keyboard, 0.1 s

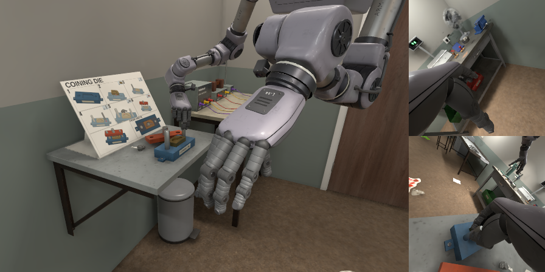R -70 329 952, -1 100 -6, 35 -6 -93, 5, tips 16 35 124, 21 55 125, 5 56 126, -12 43 56, -28 40 50. L 57 185 303, 0 100 0, 81 0 59, 96, tips 15 12 123, 26 -105 124, 5 -106 125, -16 -106 122, -40 -102 103. Base. Camera 417, 1 36 93, 100 -4 0

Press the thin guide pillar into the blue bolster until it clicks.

R> r2 x5
